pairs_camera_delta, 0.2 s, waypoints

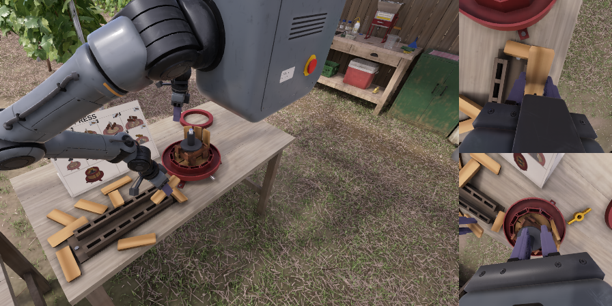R -237 -162 1068, -20 82 54, -4 -56 83, 24. L -254 140 932, 18 59 79, 76 42 -49, 39. Base. Camera 1610, 8 -77 -63

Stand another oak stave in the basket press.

R: position x=-16 y=+20 z=-49 rotation rx=-10.1 ry=+9.4 rz=+12.6 | L: position x=-5 y=-64 z=+9 rotation rx=+11.3 ry=+10.4 rz=-5.6 grip=-10 | base forward=+0 left=+0 turn_left=+0.0
